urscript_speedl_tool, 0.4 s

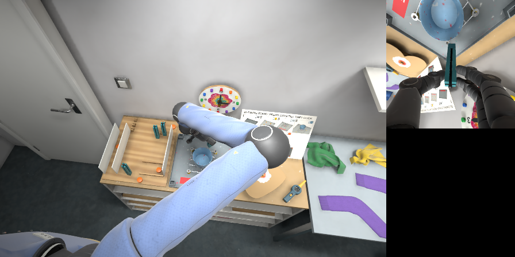R 92 1081 620, 47 84 29, -52 0 86, 17, tips 0 -20 176, 15 20 177, -15 19 178. Base. Camera 1312, 0 85 53, 100 0 0

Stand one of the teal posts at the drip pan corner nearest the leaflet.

speedl(in_tool([-0.190, 0.004, 0.192, 0.65, 0.00, 0.98]), a=5)
rq_move(250)
set_thumb([0.000, 0.000, 0.000])
set_index([0.000, 0.000, 0.000])
set_middle([0.000, 0.000, 0.000])
set_base([0.000, 0.000, 0.000])
